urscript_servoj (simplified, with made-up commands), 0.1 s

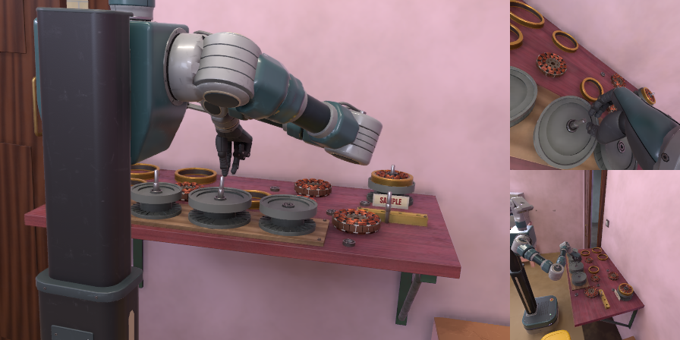R joints 60 37 -73 123 32 -95 78, 487 -39 139, 1 0 -100, 100 -5 1, 14, tips 17 34 123, 23 60 124, 6 66 125, -10 42 57, -22 41 52. Torso joints 736. Base. Camera -814 -447 478, 94 24 -24, 26 -96 4
servoj([1.0531, 0.6526, -1.2778, 2.1534, 0.5570, -1.6494, 1.3676])
rq_move(218)
set_thumb([0.017, 0.034, 0.123])
set_index([0.023, 0.060, 0.124])
set_middle([0.006, 0.066, 0.125])
set_ring([-0.010, 0.042, 0.057])
set_little([-0.022, 0.041, 0.052])
set_torso([0.736])
set_base([0.000, 0.000, 0.0000])

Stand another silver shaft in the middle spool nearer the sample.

servoj([1.0542, 0.7714, -1.2176, 2.1400, 0.6131, -1.5838, 1.3035])
rq_move(184)
set_thumb([0.015, 0.027, 0.124])
set_index([0.024, 0.069, 0.125])
set_middle([0.006, 0.068, 0.125])
set_ring([-0.010, 0.041, 0.063])
set_little([-0.021, 0.040, 0.057])
set_base([0.000, 0.000, 0.0005])
